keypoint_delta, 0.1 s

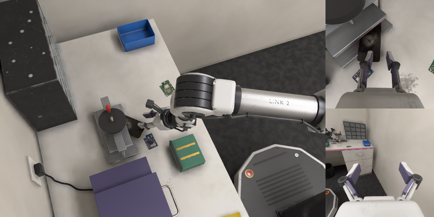R 848 849 1061, -99 7 12, 11 -18 98, 96. L -34 1088 511, -67 70 26, 39 3 92, 36. Camera 1139, 3 89 46, 100 -3 0

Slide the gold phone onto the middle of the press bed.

R499502503500500500500500500 L520509530479490478495487514
